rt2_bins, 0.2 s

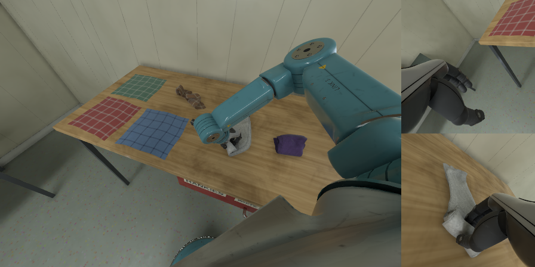R 409 -303 823, 0 -9 -100, 7 -99 9, 17, tips 15 31 124, 21 63 125, 4 64 125. L 515 380 952, 0 0 -100, -95 -30 1, 50, tips 15 -14 124, 21 -79 125, 4 -79 125. Base. Head -28 50. Camera 153 -36 1315, 57 -30 -77, -47 -88 0

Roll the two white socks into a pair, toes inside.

0 128 128 128 129 127 128 238 129 131 127 128 125 127 128 127 127 128 128 128 128 128 128 122 128 128 128 128 128 128 128 128 128 128 128 128 128 128
